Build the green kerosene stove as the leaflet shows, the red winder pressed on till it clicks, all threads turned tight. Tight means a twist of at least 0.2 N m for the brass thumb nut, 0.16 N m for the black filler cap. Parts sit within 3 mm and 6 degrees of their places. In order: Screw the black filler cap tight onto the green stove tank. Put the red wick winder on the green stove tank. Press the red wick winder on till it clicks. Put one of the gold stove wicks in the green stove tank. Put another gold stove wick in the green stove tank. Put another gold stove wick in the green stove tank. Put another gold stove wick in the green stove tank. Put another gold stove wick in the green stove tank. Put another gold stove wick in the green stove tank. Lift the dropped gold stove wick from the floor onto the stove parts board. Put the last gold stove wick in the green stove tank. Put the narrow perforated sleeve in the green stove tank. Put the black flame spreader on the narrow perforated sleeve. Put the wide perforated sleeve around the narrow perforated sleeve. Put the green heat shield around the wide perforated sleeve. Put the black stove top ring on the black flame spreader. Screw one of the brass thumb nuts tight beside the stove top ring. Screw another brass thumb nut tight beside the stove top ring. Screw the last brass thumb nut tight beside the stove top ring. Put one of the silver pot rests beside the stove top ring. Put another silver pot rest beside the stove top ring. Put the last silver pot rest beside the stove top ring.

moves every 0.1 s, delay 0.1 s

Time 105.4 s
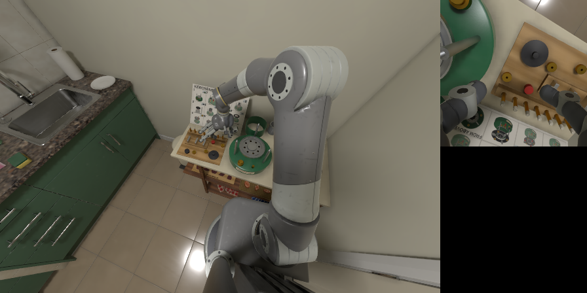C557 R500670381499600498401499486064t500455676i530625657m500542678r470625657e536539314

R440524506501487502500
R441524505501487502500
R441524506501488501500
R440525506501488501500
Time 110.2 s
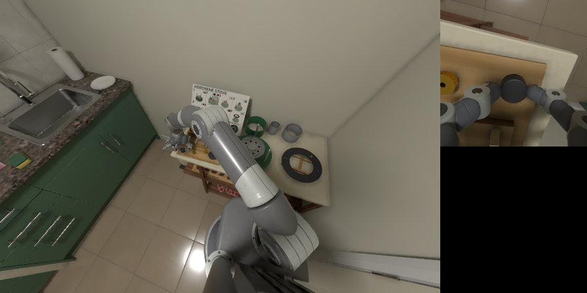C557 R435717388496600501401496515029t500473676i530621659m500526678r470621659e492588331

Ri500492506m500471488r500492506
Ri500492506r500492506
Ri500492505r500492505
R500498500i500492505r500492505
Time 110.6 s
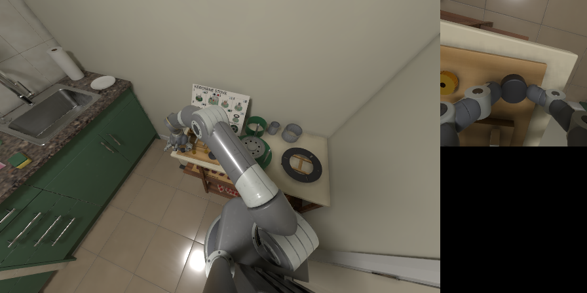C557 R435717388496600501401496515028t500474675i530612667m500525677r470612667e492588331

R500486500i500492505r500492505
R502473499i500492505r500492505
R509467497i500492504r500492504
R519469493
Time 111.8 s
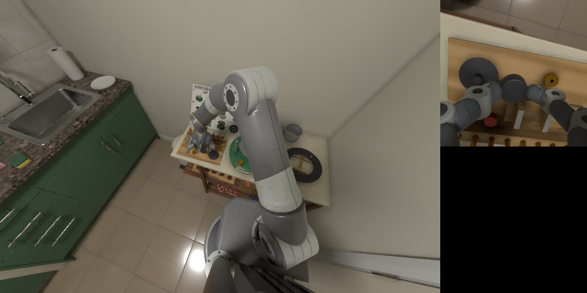C557 R477696373495600501401495514028t500474675i530595676m500525677r470595676e519551322

R563490479
R562490479
R562489479
R561490480500499499500
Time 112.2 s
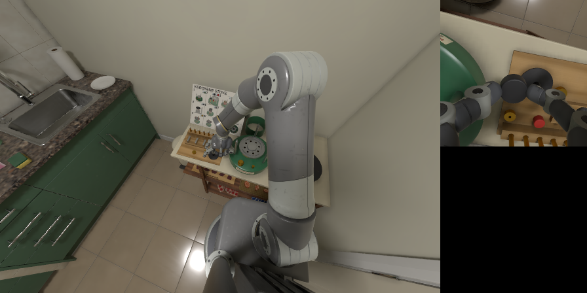C557 R505691364496600501401495514028t500474675i530595676m500525677r470595676e535540315

R555493482
R545498485
R529508491
R514516495
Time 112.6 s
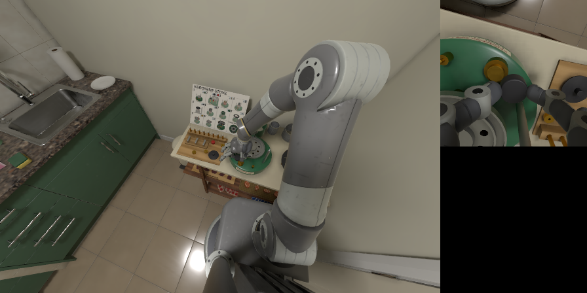C557 R529688356496600502401496512028t500474675i530595676m500525677r470595676e548534308

R505512498
R501504500
R500500500500500500500
hold
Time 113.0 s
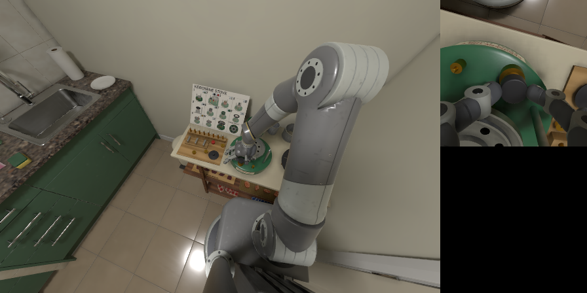C557 R533693354496600501401496513028t500474675i530595676m500525677r470595676e550536311

hold
R501500500500500501500
R501500500500500502500e505501500
R502502500500500503500e506502501
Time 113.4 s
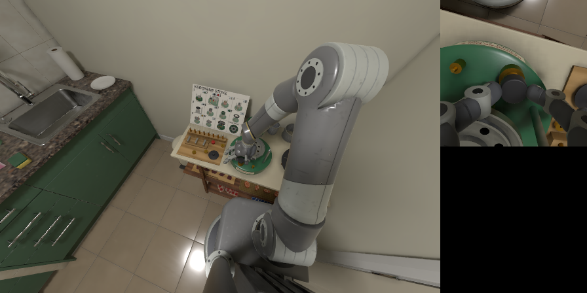C557 R533693354496600501401495512028t500474675i530595676m500525677r470595676e551536311

R501504500
R500506500500500501500
R500507500500501501500
R500505500500508500500
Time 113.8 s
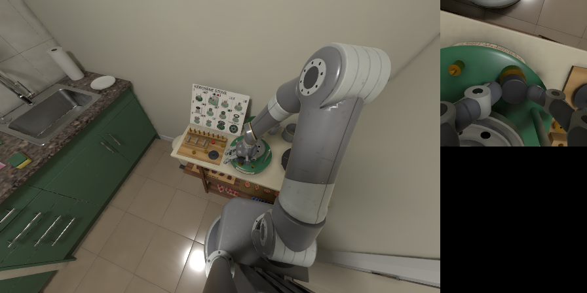C557 R533694354493600501401493512028t500474675i530595676m500525677r470595676e552537312

R500502500500515500500
R500501500500517500500
R500501500500515500500
R500501500500509500500
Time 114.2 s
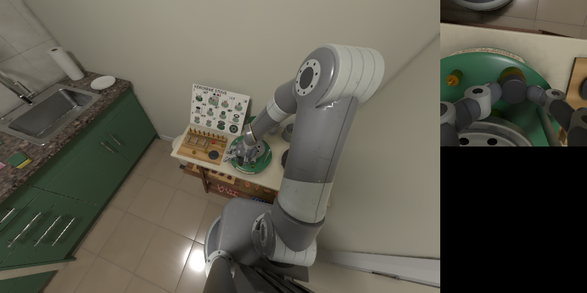C557 R533696354493600502405492530028t500474675i530595676m500525677r470595676e551537313

R500501501500504500500
hold
hold
R500500500t500509497m500485495
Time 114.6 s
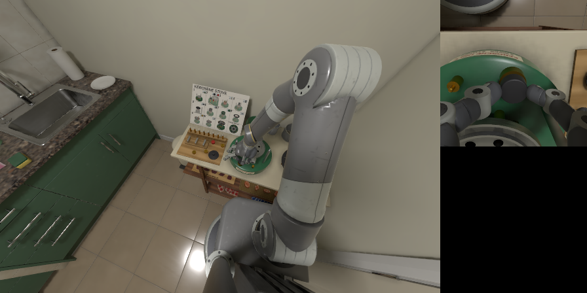C557 R533695354493600503408492538028t500474675i530595676m500525677r470595676e550537312

Rt500501500m500499500
R500500501t500498500m500501500
Rt500497500m500502500
Rt500497500m500503500
R500500500
R502500496503499498500m500501500
R503501492505498495500
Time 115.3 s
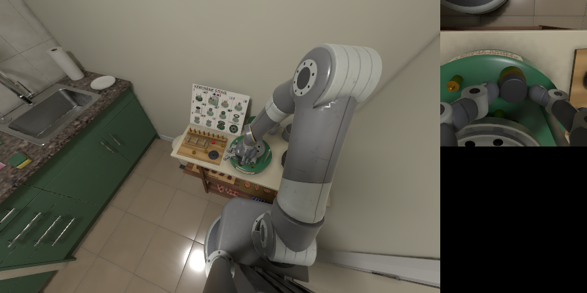C557 R533695354493600503408492538036t500470676i530595676m500529678r470595676e550537312

R503502490506498494500t500499500i500502499r500502499
R503502490506498494500e476496493
R504502490506498494500m500496499
R505502490505499494500
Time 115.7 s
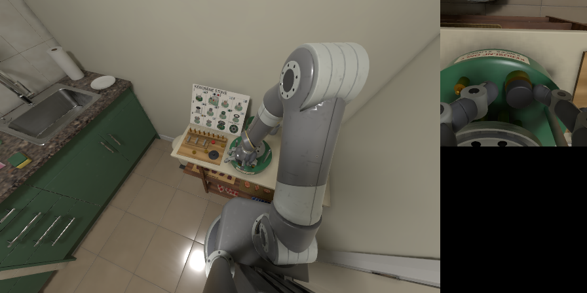C557 R534696351500599511406496535041t500469676i530596676m500534679r470596676e541535309

R503502494505499495500m500491498
R502501506m500490498
R504500517m500489498
R510500522m500489498
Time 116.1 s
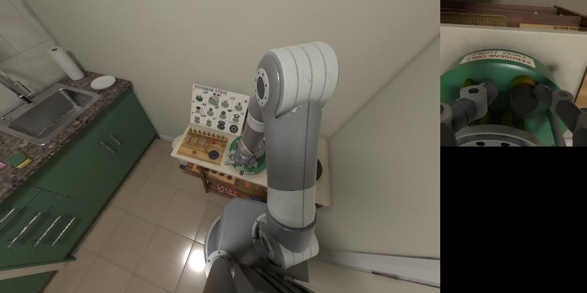C557 R535697351506598518405499532043t500469676i530596675m500535678r470596675e531535308

R509500520m500487497
R491501516m500486497
R475501510m500488497
R481500496m500498500
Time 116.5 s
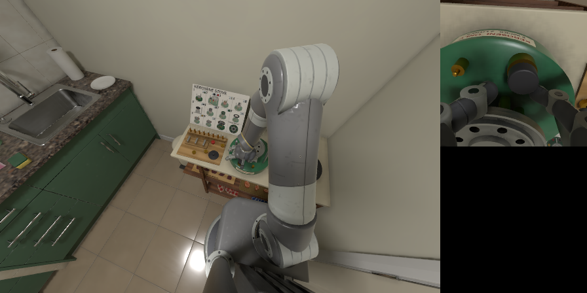C557 R534697358506598517406500533034t500468676i530596675m500526677r470596675e531537310

R493500483m500505501
R490501477m500507502
R490500479t500507498
R509499484t500508498
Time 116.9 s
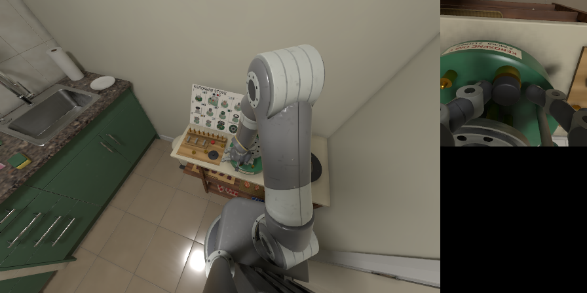C557 R529697353506598518406500533040t500463677i530596675m500526677r470596675e525536308

R526499491t500509498
R521500505t500503499i500508496m500501500r500508496
R508500517t500499500i500514492m500501500r500514492
R510500522t500497501i500513493m500495499r500513493
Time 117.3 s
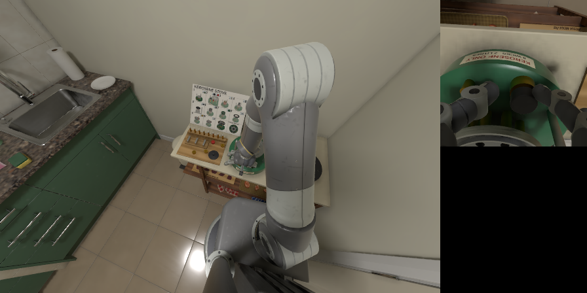C557 R534697351505598518405499532042t500471675i530600673m500536679r470600673e530536309

R509501519i500509495m500493499r500509495
R491501516m500492499
R474501511m500492498
R479500496m500498499
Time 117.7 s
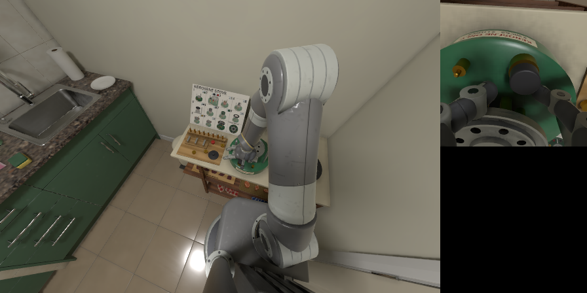C557 R534697358506598517406500533039t500468676i530612667m500531678r470612667e531537311

R492500483m500501500
R491500476t500505499
R490500479t500507499
R509500484t500508498
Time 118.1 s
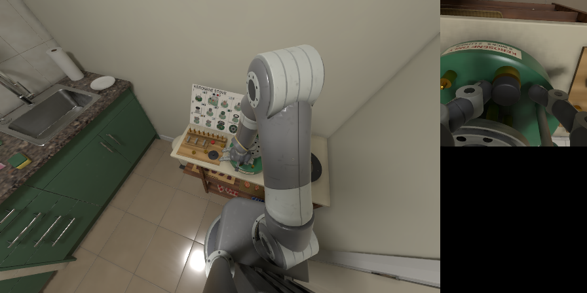C557 R529698353506598518406500533043t500463677i530612667m500529677r470612667e525536308

R527499492t500508498m500501500
R522499505t500502499i500503497r500503497
R508500517t500499500i500507495r500507495
R509500521t500498501m500493499
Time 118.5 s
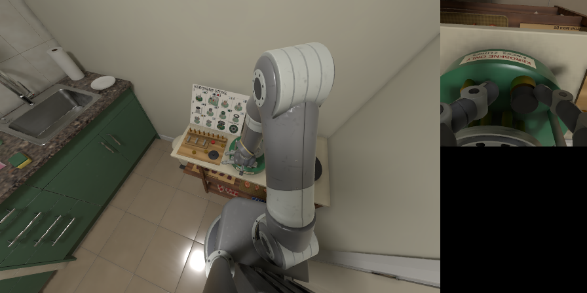C557 R534697350505598518405499532043t500470675i530612666m500537679r470613666e529535308

R508501519i500504497m500491499r500504497
R490501516m500491499
R473501510m500492499
R479500496m500499500
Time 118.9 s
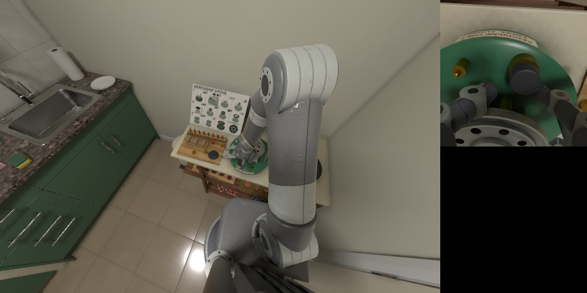C557 R534698358506598517406500533039t500468676i530619662m500530678r470619662e531537311

R493500483m500502500
R491500477
R489500479t500506498
R508500484
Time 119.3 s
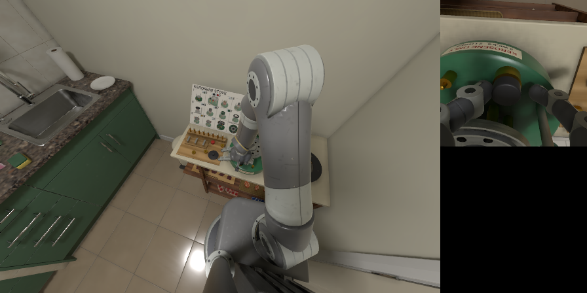C557 R529698353506598518406500533043t500463677i530619662m500529678r470619662e525537308

R526499491t500507498
R522499504t500502500i500501499r500501499
R508500517t500499501i500503497r500503497
R508500522m500493499
